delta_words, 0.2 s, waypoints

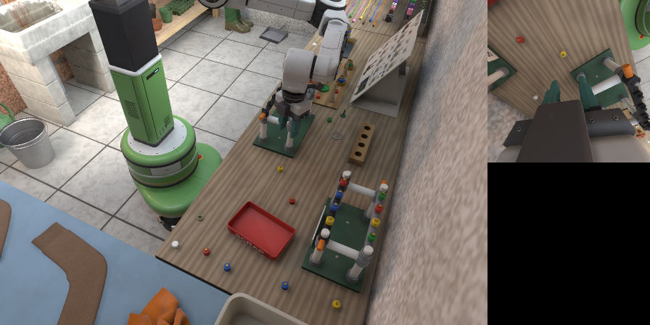R 143 671 755, 0 100 1, -65 -1 76, 39. Base. Camera 837, 1 74 68, 100 -1 0

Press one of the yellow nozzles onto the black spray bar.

R left 10 down 80 near 30 tipnear 1 cw 6 open 1 B500500500
